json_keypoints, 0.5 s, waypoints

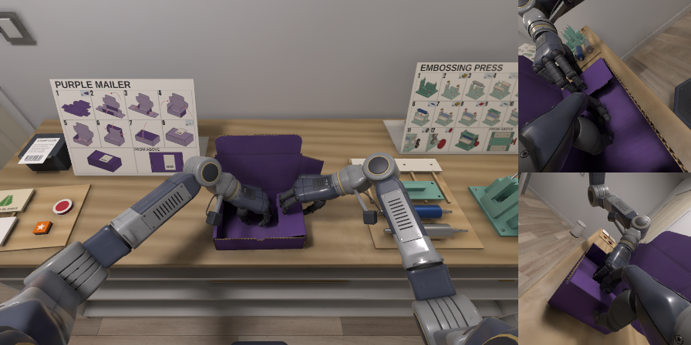R 471 -98 68, 7 31 -95, 0 95 31, 40, tips 14 18 124, 23 73 125, 6 73 125, -10 41 61, -21 40 56. L 466 12 17, 0 0 -100, -4 100 0, 18, tips 16 -31 123, 23 -64 125, 6 -64 125, -10 -41 65, -22 -40 58. Base. Head 0 50. Camera 107 -1 658, 64 0 -76, 0 -100 0
{"right": {"points": [463.2, -135.3, 181.7, 471.4, -126.6, 58.6, 471.5, -69.8, 77.1], "thumb": [14.3, 18.4, 124.0], "index": [23.5, 73.3, 125.1], "middle": [6.0, 73.1, 124.8], "ring": [-9.6, 40.6, 61.3], "little": [-21.0, 39.9, 55.6]}, "left": {"points": [466.3, 12.4, 136.6, 465.4, 31.4, 16.6, 466.8, -6.4, 16.6], "thumb": [15.6, -31.1, 123.3], "index": [23.2, -64.0, 124.5], "middle": [6.1, -63.9, 124.6], "ring": [-9.6, -40.6, 64.5], "little": [-21.6, -39.7, 58.4]}, "base": [0.0, 0.0, 0.000], "head": [0.000, 0.871]}

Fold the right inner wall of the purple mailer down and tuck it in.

{"right": {"points": [471.8, -116.2, 171.6, 472.5, -118.7, 49.8, 472.5, -76.8, 56.3], "thumb": [15.0, 23.4, 123.3], "index": [23.5, 73.5, 125.1], "middle": [6.1, 71.5, 124.9], "ring": [-9.5, 41.5, 60.7], "little": [-21.4, 39.7, 55.0]}, "left": {"points": [466.2, 13.8, 124.3, 464.9, 36.5, 4.5, 466.5, -7.3, 4.1], "thumb": [14.8, -27.9, 124.3], "index": [23.4, -67.6, 125.7], "middle": [6.2, -65.8, 125.5], "ring": [-9.6, -40.6, 64.7], "little": [-21.4, -39.7, 58.4]}, "base": [0.0, 0.1, 0.000]}
